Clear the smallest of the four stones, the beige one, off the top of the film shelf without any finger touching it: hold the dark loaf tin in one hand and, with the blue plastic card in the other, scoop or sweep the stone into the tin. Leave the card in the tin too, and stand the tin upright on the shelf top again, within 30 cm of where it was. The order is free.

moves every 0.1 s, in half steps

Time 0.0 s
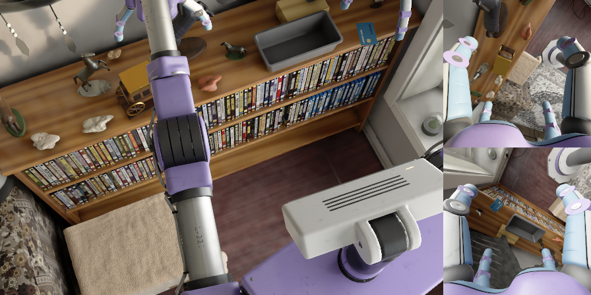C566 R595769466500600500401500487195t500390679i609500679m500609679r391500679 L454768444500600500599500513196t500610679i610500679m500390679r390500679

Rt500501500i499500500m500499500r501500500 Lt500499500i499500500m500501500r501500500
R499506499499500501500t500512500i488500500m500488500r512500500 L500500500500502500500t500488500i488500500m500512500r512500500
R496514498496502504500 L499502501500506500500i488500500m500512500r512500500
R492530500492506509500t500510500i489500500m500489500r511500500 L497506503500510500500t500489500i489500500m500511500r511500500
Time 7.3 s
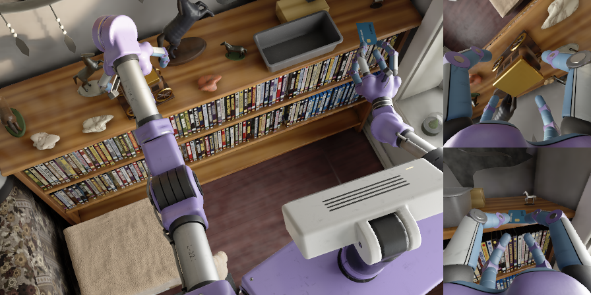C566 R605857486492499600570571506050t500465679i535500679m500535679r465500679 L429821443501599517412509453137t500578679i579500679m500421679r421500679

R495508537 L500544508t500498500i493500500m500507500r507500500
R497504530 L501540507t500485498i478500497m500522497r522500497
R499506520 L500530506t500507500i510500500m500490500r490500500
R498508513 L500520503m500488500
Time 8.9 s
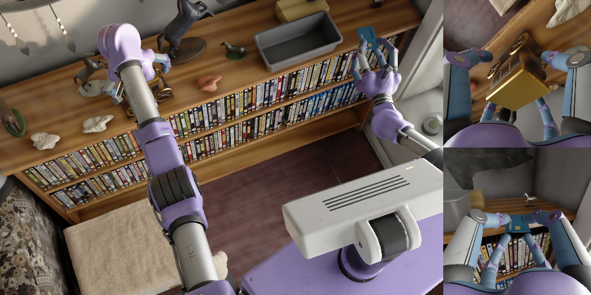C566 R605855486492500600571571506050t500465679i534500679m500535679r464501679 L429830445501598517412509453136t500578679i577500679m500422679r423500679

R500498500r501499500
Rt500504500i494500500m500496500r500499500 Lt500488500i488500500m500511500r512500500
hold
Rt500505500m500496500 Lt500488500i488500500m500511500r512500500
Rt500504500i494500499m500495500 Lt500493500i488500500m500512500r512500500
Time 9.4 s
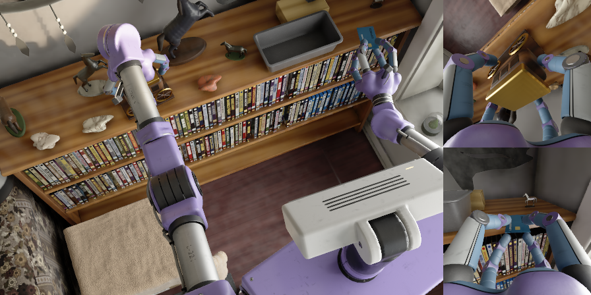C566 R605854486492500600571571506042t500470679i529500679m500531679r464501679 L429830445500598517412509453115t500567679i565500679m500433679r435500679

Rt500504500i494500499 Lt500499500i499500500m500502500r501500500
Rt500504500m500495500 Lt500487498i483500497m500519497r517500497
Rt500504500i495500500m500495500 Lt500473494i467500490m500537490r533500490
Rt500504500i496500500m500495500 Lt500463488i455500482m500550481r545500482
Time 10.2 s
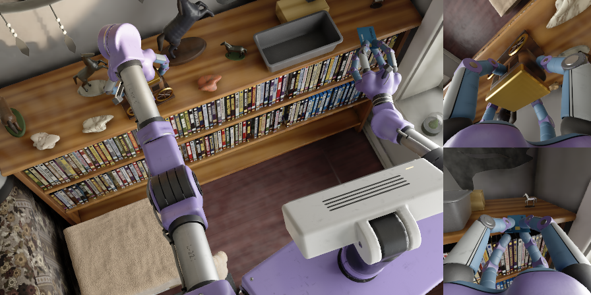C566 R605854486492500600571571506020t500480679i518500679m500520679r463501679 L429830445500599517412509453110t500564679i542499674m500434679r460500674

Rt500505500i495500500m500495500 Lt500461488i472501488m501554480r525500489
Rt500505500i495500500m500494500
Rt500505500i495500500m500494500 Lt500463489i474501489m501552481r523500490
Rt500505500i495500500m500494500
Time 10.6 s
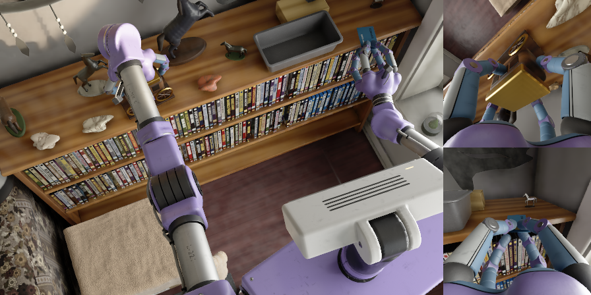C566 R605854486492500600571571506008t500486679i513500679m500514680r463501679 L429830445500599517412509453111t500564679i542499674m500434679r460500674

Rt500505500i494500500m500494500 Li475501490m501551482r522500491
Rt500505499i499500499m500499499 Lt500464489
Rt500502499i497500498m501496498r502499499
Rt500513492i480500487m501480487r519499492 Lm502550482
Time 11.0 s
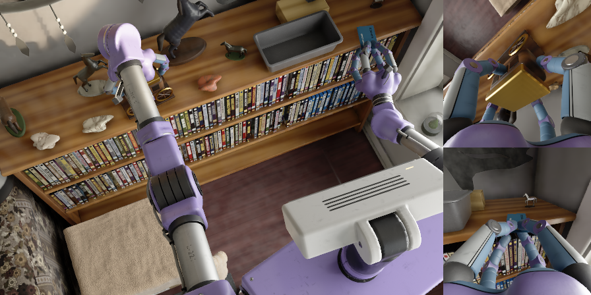C566 R605854486492500600571571506005t500489679i512500679m499513680r464501679 L429830445500599517412509453111t500564679i542500675m500434679r460500674

Rt500523483i464500474m501464474r535499481
Rt500531476i455500461m502456462r546498470
Ri457499462m507460465r538497474
Rt500526480i460498466m509465470r523500485
Rt500521486i467498475m509472479r516500491
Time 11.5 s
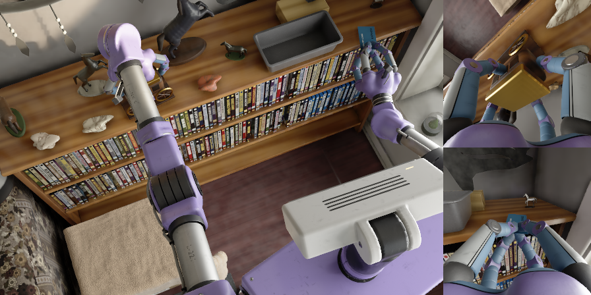C566 R605854487492500600571571506000t500492677i509502678m494506676r482500671 L429830445500599517412509453111t500564679i542500675m500434679r460500674

Rt500522484i465498472m509470476r518500489
Rt500519487i469498476m509473480r514501492
Rt500522484i465498472m509469476r517502489 L500498500
R500496494t500525481i461498467m509466471r521502486 L500492497
R500490492t500528479i458498463m509462467r524502483 L502484496
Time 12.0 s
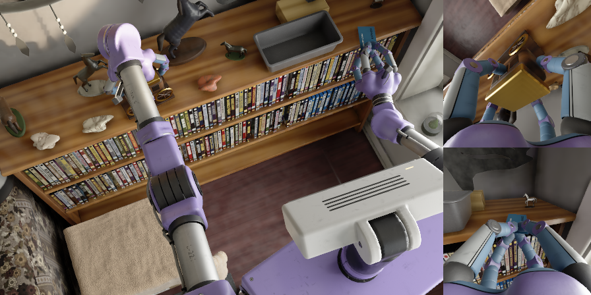C566 R605854486492500600571571506000t500492677i509502678m494506676r483498671 L429830444500599517412509453111t500565679i543500675m500434679r460500674

R501480483500498500500t500526480i460498466m509465470r521502485 L505470493i475500490r520500492
R500474476500494500500t500521485i467498474m509472478r514503491 L503458489
R501472465500486500500t500519487i469498477m509474481r512503493 L503454479501500501500
R500472457500478500500t500521485i467498474m509471478r514503491 L501460465503500500500
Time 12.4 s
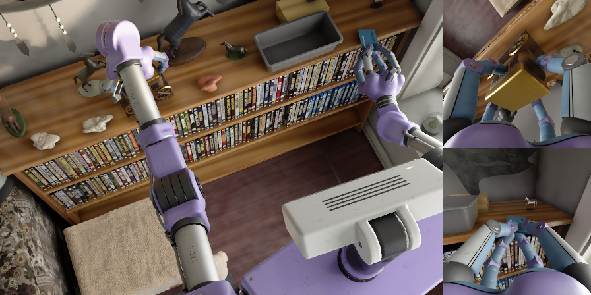C566 R605849481487500599570571509000t500492677i508502678m493506676r484497671 L430823442500598518412509453111t500564679i543500675m500434679r460499674

R496476453500470500500t500524483i463498470m509468474r518503488 L496474447504500502500
R493478453500468500500t500528478i458498463m509462467r523503483 L490486431507500505500
R496478453501466501500 L488494417508500503500
R494478454503466500500 L487496407511500503500
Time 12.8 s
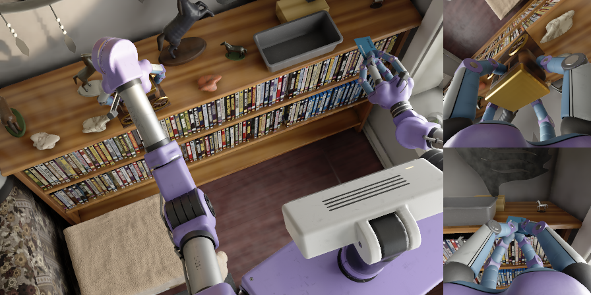C566 R603844471466501594566571524000t500492677i508502678m493506676r484496671 L428819429498597524412510453111t500564679i543500675m500434679r460499674

R494484463501472499500 L486496403510500505500
R496488474500482500500 L486498403508500503500
R499492487501490501500 L486498406508500503500
R499496496 L486498406510500505500
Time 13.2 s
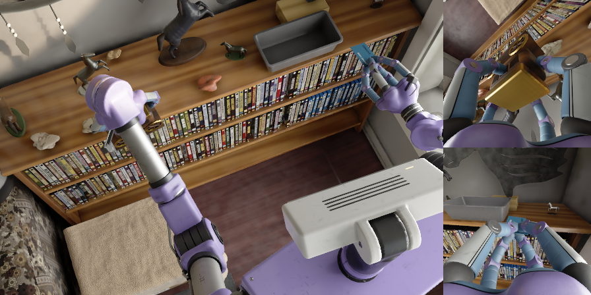C566 R602842465452501588562571533000t500492677i508503678m493506676r484496671 L425819409495595532412511454111t500564679i543500675m500434679r460499674

Rt500524482i463497469m509467473r518504488 L487496407510500505500
Rt500519487i469497477m510474480r511504493 L487498413508500503500
L489498430507500502500
L493498453
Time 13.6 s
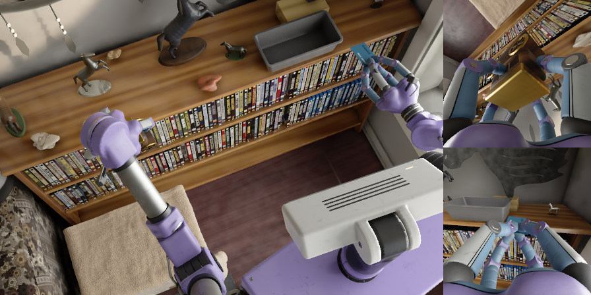C566 R602842465452500588562571534000t500492677i508502678m493506676r484496671 L423818392492592539412511454111t500564679i543500675m500434679r460499674

L497500476500502500500
hold
L499498499500500500500t500465490m502549483r519500493
hold
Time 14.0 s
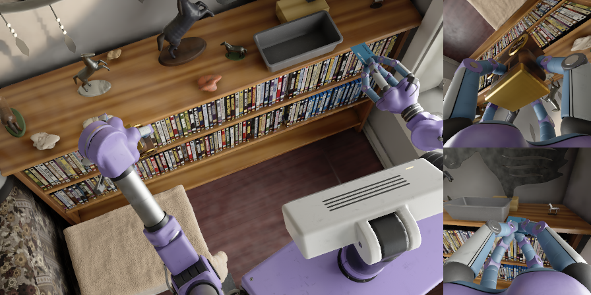C566 R602842465452500588562571534000t500492677i508502678m493506676r484496671 L422818389492592539412511455111t500565679i543500675m501434679r460499674

hold
R492498491 L500510497
R480494480500498500500 L502524493499500499500
R461490465501494501500 L501548486496500498500i476499490m501549483r518500493
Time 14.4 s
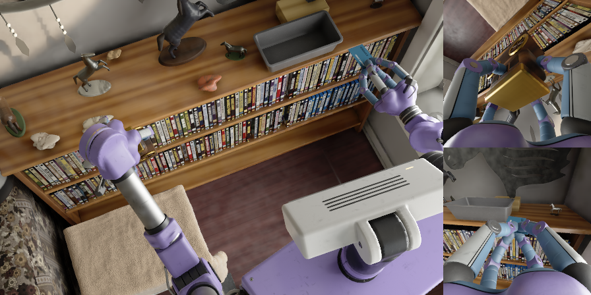C566 R599841462451500587562571535000t500492677i508502678m493506676r484496671 L422822388492592538412512455111t500565679i543500675m501434679r460499674

R445484453501490504500 L502566482
R431478441501488504500 L503588476496500498500
R423472432503486503500 L503598473495500497500
R420464432504486504500 L503604473495500497500
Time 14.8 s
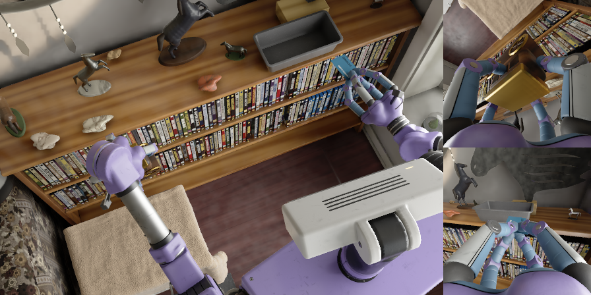C566 R584836449444497583557572540000t500492677i508502678m493506676r484496671 L423841383494594535412511454111t500564679i543500675m501434679r460499674

R423460432504486504500t500523484i465498472m509469476r516504490 L504602472495500497500
R422456433505486503500t500525481i462498467m509466471r520504486 L503602470495500497500
R423454435504486502500t500528478i458498463m509463467r523504483 L502602472495500497500
R423448437506486500500 L503602473496500498500
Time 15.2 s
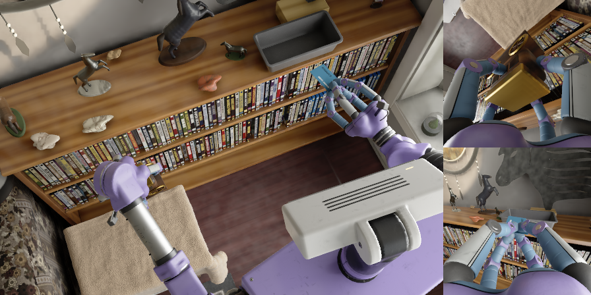C566 R567826435438493578551572547000t500492677i508503678m493506676r484496671 L423863377497595531412512454111t500564679i543500675m500434679r460499674

R423446440507484499500 L503602473496500498500
R421444444507484496500 L504602472495500497500
R418448447507482493500 L504602472495500497500
R409458455508480488500 L503602473495500497500
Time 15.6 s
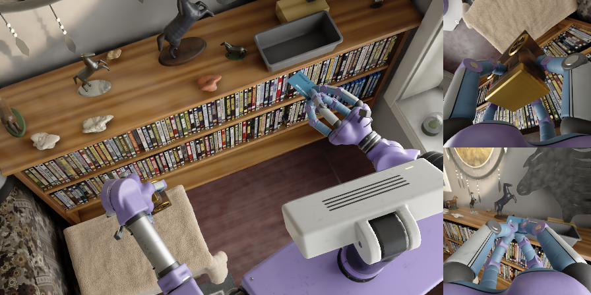C566 R550815424429492570548567556000t500492677i508503678m493506676r484496670 L424885371499596527412512454111t500564679i543500675m500434679r460499674

R406474463505476482500 L503602470495500497500
R408502478500472479500 L503600473496500498500
R414528488496470477500 L504598475494500500500
R429542496493472480500 L503586476496500498500
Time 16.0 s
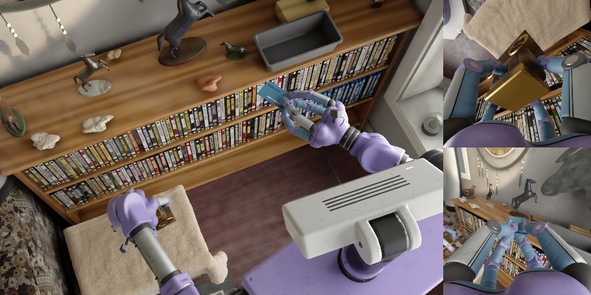C566 R531817419418503557547560565000t500492677i508503677m493506676r484496670 L425907366501597523412511454111t500564679i543500675m500434679r460499674

R442546498490474482500 L501574480496500498500
R451548498490474485500 L502568482496500498500
R448552496487472488500 L504578480496500498500
R442558492485468489500 L503592476495500497500
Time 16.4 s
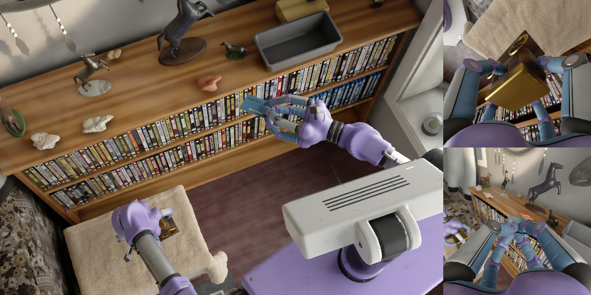C566 R520827418410514541541561568000t500492677i508503677m493506676r484496670 L425924361502598519412511454111t500564679i543500675m500434679r460499674

R440554489484464491500 L503590476
R441548485483462493500 L501578477496498498500
R446540481483462496500 L501556483t500466490m502548483r517500493
R449532479485460498500 L500534492497500500500
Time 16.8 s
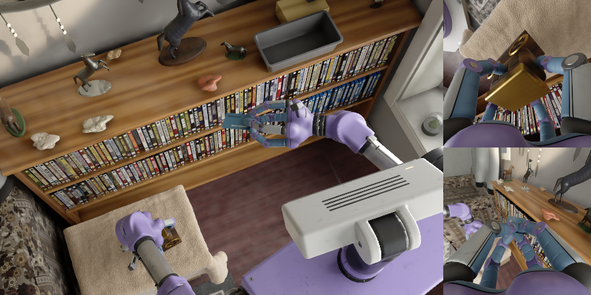C566 R507836413403520515525567570000t500492677i508503677m493506676r484496670 L426940357504599517412511453111t500565679i543500675m500434679r460499674

R450522477487460501500 L500516494
R453514475487460503500 L500502500500500500500
R455508473488460505500
R459502475491462508500
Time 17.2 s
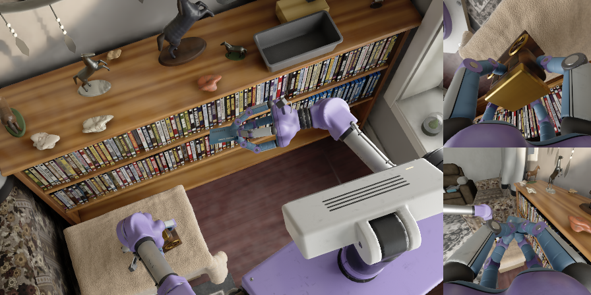C566 R497839407402517487503573568000t500492677i508503677m493506676r484496670 L426941357504599516412511453111t500565679i543500675m500434679r460499674

R462496475492462509500
R466492474494462511500
R469488477498462513500
R472484477499462514500
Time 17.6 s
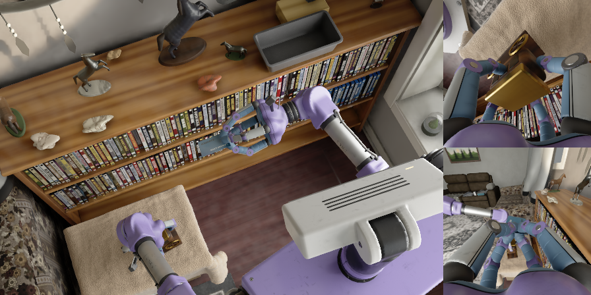C566 R490836401408508461479574564000t500492677i507503677m493506676r484496670 L426941357504599516412511453111t500565679i543500675m500434679r460499674

R474482480501466513500
R480484483501470513500
R484488488501478510500t500526480i461497466m510465470r521504485
R491494492501486507500t500521485i467497474m510471478r514504491
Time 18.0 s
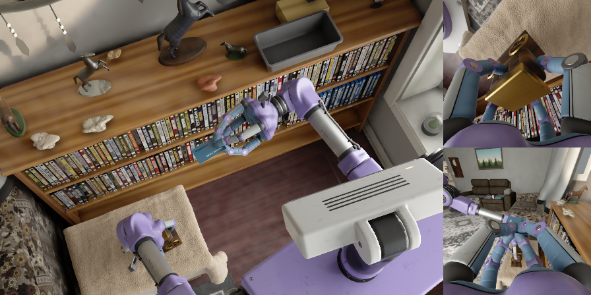C566 R487833397417500445461571559000t500492677i508503677m493506676r484496670 L426941357504599516412511453111t500565679i543500675m500434679r460499674

R496496496t500519487i470497477m510474480r511504493
Lt500465490i475498489m502549483r517501494
Rm510473480
hold
hold
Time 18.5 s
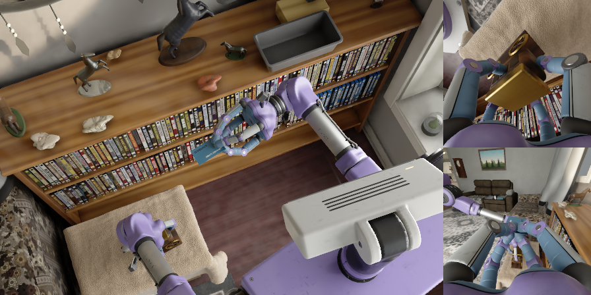C566 R486832397418500443460571558000t500492677i508503678m493506676r484496671 L426941357504599516412511453111t500564679i543499675m500434679r460500675

L500508500
L500520500
L500534500t500466491i476499490m502548484r516500494
L500544500
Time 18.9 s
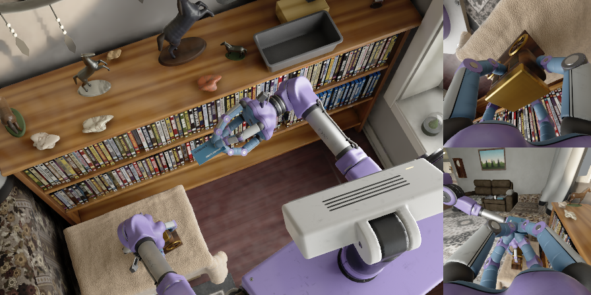C566 R486833397418500443460571558000t500492677i508503678m493506676r484496671 L426947357504599516412511453111t500565679i543499675m500434679r460500675

L500542500
L499532499
L500518500
L500512500t500474494i482499493m502537490r512500496
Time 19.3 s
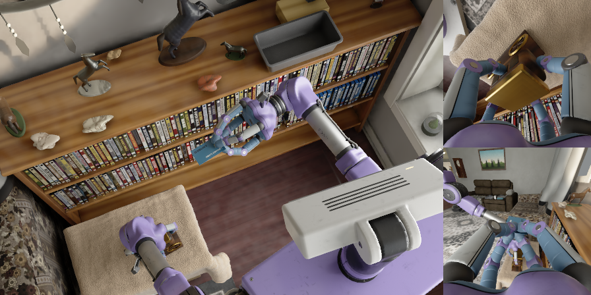C566 R487833397418500443460571558000t500492677i508503678m493506676r484496671 L425953357504599516412511453111t500564679i543499675m500434679r460500675

Lt500491499i494500498m501513498r504500499
Lt500501500i501500500m500499500r499500500
Lt500504500i503501500m500498500r497500500
Lt500506500i505501500m500497500r495500500
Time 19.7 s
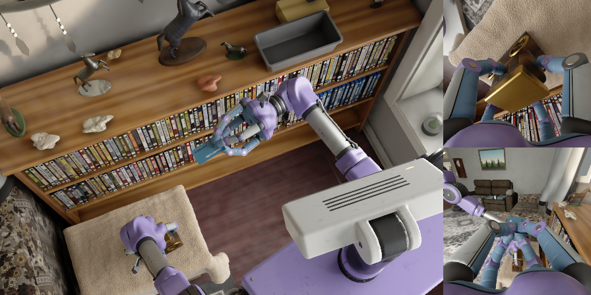C566 R487833397418500443460571558000t500492677i508503678m493506676r484496671 L426953357504599516412511453117t500567679i545499675m500430679r456499675

Lt500514500i526501503m500490500r472501502
Lt500508500i525500503m500489499r466501502
Lt500501500i521500502r473501502
Li510500501m500501500r490500501
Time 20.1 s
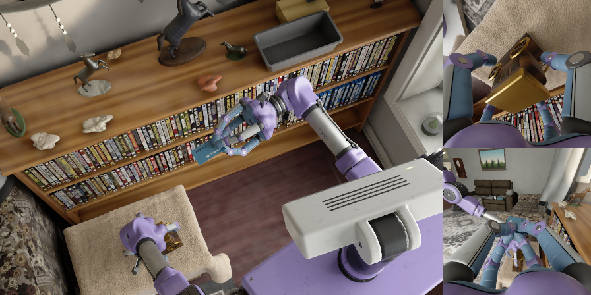C566 R486833397418500443460571558000t500492677i508503678m493506676r484496671 L426953357504599516412511453135t500575679i569500678m500420678r426500678

L500500500m500507500r500500501
hold
hold
hold
hold
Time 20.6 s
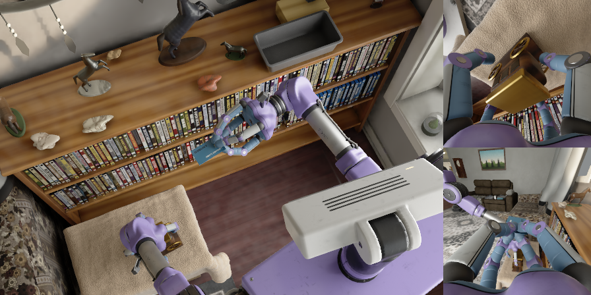C566 R487833397418500443460571558000t500492677i508503678m493506676r484496671 L426953357504599516412511453126t500573679i572500679m500427679r427500679

L499488499
L499474496
L498454491
L498438489t500494500i494500500r506500500
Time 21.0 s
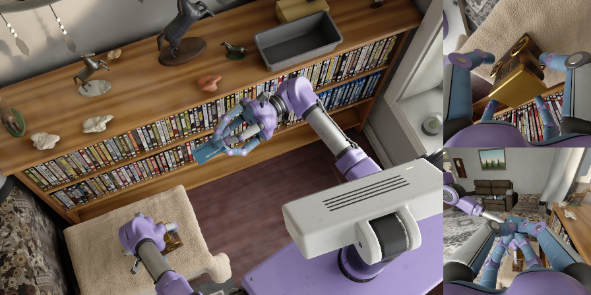C566 R487833397418500443460571558000t500492677i508503678m493506676r484496671 L425948356504599516412511453126t500573679i572500679m500427679r427500679

L495424488501500499500t500488500i488500500r512500500
L494418490504500496500t500488500i488500500r512500500
L487418498511502488500t500488500i488500500r512500500
L485422508517504483500t500488500i488500500r512500500
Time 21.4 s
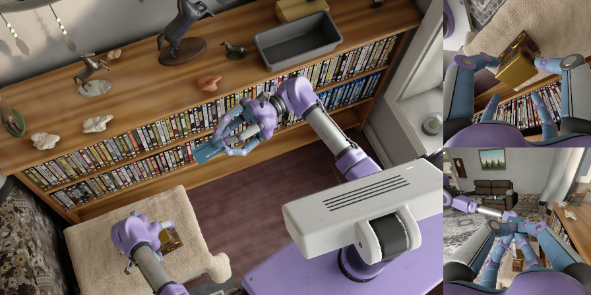C566 R487832397418500443460571558000t500492677i508503678m493506676r484496671 L424932354507598520413515454113t500560679i560500679m500427679r439500679

L483422517523506477500t500488500i488500500r512500500
L489424521526508475500t500488500i488500500r512500500
L494422524527510473500t500488500i488500500r512500500
L501420526528512475500t500488500i488500500r512500500
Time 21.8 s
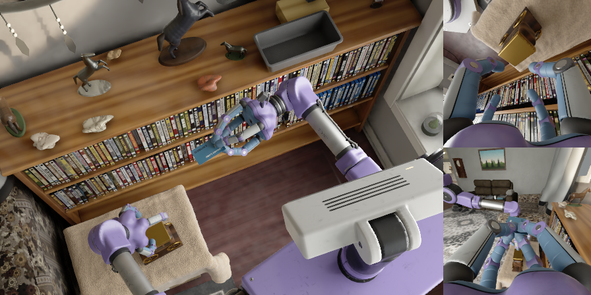C566 R487833397418500443460571558000t500492677i508503678m493506676r484496671 L423915359523591535415536463098t500545679i546500679m500427679r453500679

L508418527528512475500t500488500i488500500r512500500
L514418525527512476500t500488500i488500500r512500500
L517416525528514478500t500488500i488500500r512500500
L521416524530514476500t500495500i488500500r512500500
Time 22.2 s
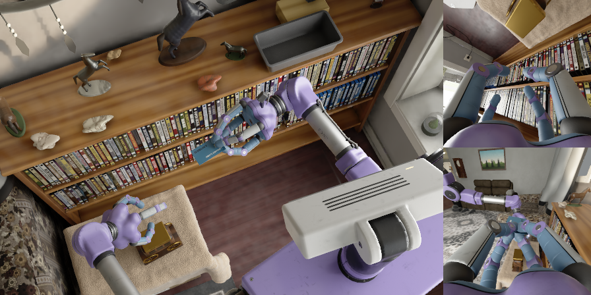C566 R487833397418500443460571558000t500492677i508503678m493506676r484496671 L426898364540578548419555479083t500529679i532500679m500427679r467500679

L526416523530514476500t500495500i494500500r506500500
L529418520528514478500t500497500i495500500r506500500
L533418519528516478500t500492496i490500494m500513499r510500494
L536418519530516476500t500498500i498500500m500505501r503500500
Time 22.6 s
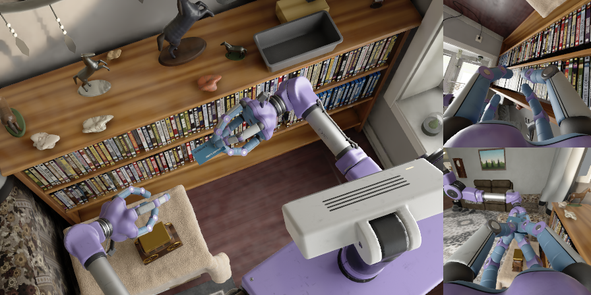C566 R486833397418500443460571558000t500492677i508503678m493506676r484496671 L433880369556560557428569499075t500524678i524500678m500429678r476500678

L536420516530514476500m500512500
L537422515527514476500m500512501
L540426515527514476500m500512500
L542426517530514476500m500512500
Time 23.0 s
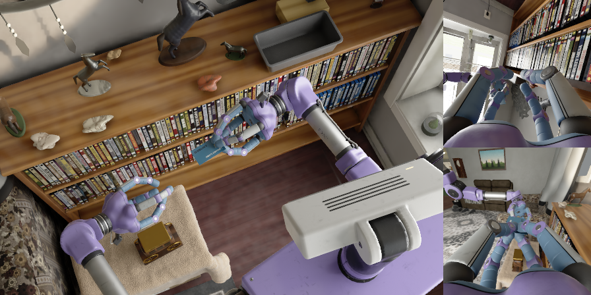C566 R486833397418500443460571558000t500492677i508503678m493506676r484496671 L441863372570538560440578520061t500523679i524500679m500443679r476500679

L543430512530512476500m500512500
L545434511527512476500m500512500
L549438513527512476500m500512500
L550440514528512475500m500513500
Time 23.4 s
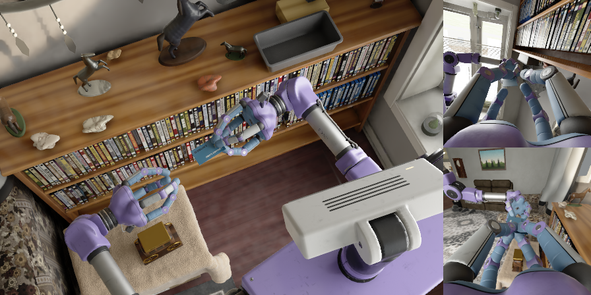C566 R486833397418500443460571558000t500492677i508503678m493506676r484496671 L451848374579514559456580540047t500523679i524500679m500457679r476500679

L549446513526512475500m500513500
L546452513523510477500m500513500
L536464511518506481500t500498499i497500498m500509498r503500498
L525478507512504487500t500501500i500501500m500508500r500500499
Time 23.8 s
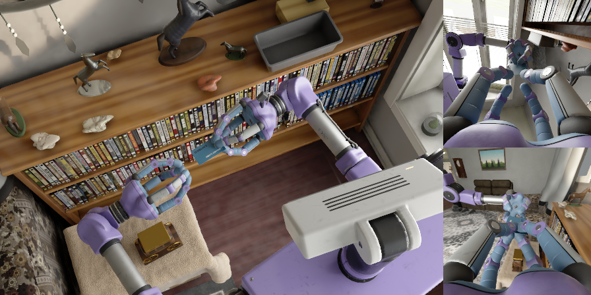C566 R487833397418500443460571558000t500492677i508503678m493506676r484496671 L461837377583492554471578556033t500523679i523500679m500471679r477500679

L511490503t500501500m500505500r499500500
L504496502501502499500i501500501r498500501
hold
hold
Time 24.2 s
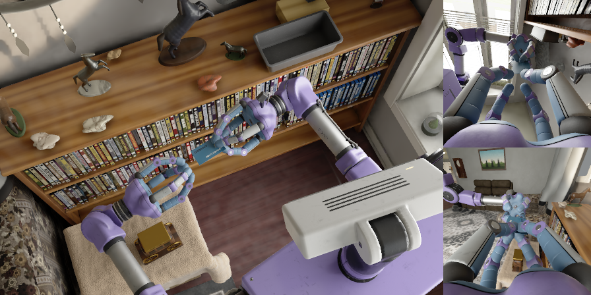C566 R487833397418500443460571558000t500492677i508503678m493506676r484496671 L463836377584488553474577558029t500524679i524500679m500476679r476500679

hold
L505500503
L512498508
L520496514499498499500
L527496519
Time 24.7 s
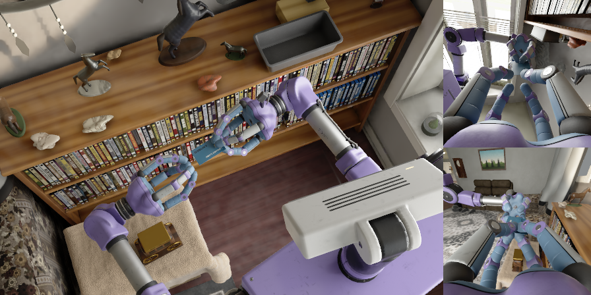C566 R487833397418500443460571558000t500492677i508503678m493506676r484496671 L465835379584488553475578557029t500524679i524500679m500476679r476500679

L529496520
L527496519500500497500
L523498514
L519498512
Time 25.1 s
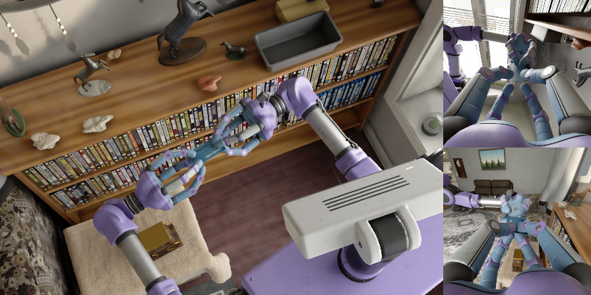C566 R486833397418500443460571558000t500492677i508503678m493506676r484496671 L471834382583487554476578557029t500524679i524500679m500476679r476500679

L512498508
L508498506
hold
hold
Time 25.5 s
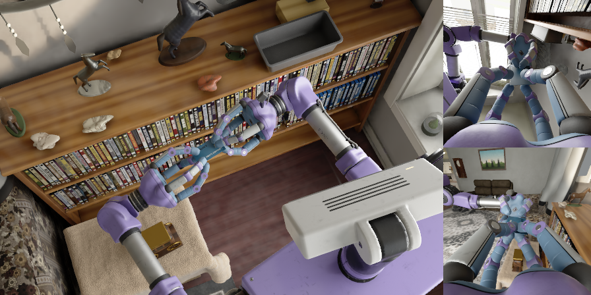C566 R487833397418500443460571558000t500492677i508503678m493506676r484496671 L473834384583487554475578557029t500524679i524500679m500476679r476500679

hold
Lt500495500i494500500m500506500r505500500
hold
Lt500495500i494500500m500506500r505500500
Lt500495500i493500500m500506500r506500500
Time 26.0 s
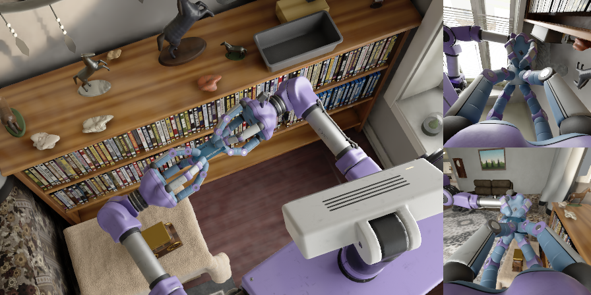C566 R487833397418500443460571558000t500492677i508503678m493506676r484496671 L473834384583487554475578557019t500519679i518500680m500481679r480500679

Lt500495500i494500500m500506500r506500500
Lt500495499i493500499m500506499r506500499
Lt500495500i493500499m500507499r506500499
Lt500495500i493500499m500506499r506500500
